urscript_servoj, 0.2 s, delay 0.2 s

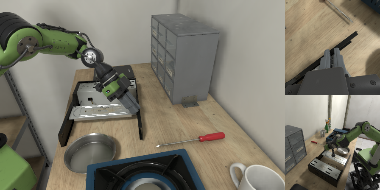R joints -77 56 26 71 67 20 33, 232 508 939, 63 13 -77, 20 -98 0, 10. Torso joints 192. Camera 563 84 1335, -48 69 -54, 83 56 -2
servoj([-1.3434, 0.9795, 0.4501, 1.2425, 1.1732, 0.3446, 0.5751])
rq_move(228)
set_torso([0.192])

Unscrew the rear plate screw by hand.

servoj([-1.3211, 0.9609, 0.4654, 1.2918, 1.1417, 0.3125, 0.5690])
rq_move(254)
